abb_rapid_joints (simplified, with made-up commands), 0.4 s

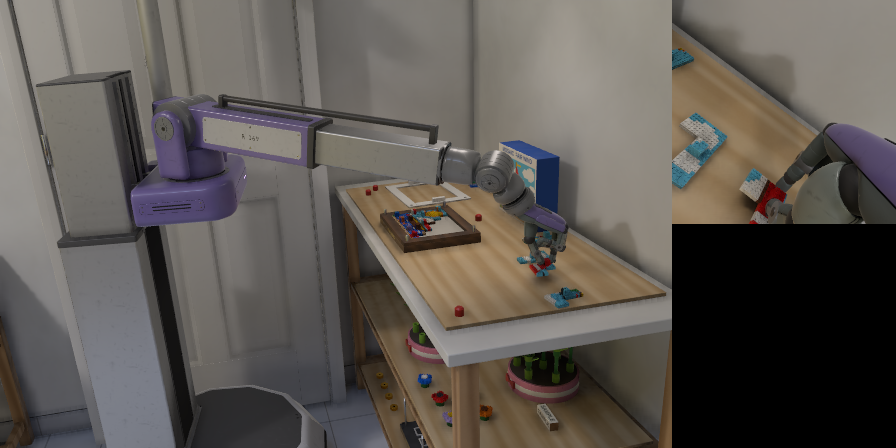R joints 26 82 255 21 -50 -36, 816 -306 53, 0 0 -100, 100 2 0, 0, tips 15 40 122, 16 64 122, 6 34 80, -8 30 71, -17 31 63. Torso joints 653. Base. Camera 384 -1516 582, 0 95 -33, 100 -3 -8
MoveAbsJ [26.3,82.2,254.6,21.0,-50.1,-36.1], v10, fine, tool0;
g_MoveTo 0.0;
Set_thumb [15.4,40.0,122.0];
Set_index [15.5,63.7,122.3];
Set_middle [6.2,34.4,79.6];
Set_ring [-7.7,29.7,70.7];
Set_little [-17.2,30.9,63.3];
Set_torso [653.2];
Set_base [0.0,0.0,0.0];

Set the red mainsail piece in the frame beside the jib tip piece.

MoveAbsJ [21.9,84.4,185.4,18.6,-51.3,-31.9], v800, fine, tool0;
Set_thumb [15.4,44.2,120.5];
Set_index [15.5,59.8,121.4];
Set_middle [6.3,33.9,78.6];
Set_ring [-7.9,29.7,69.6];
Set_little [-16.6,31.3,64.3];
Set_base [0.0,0.1,0.0];
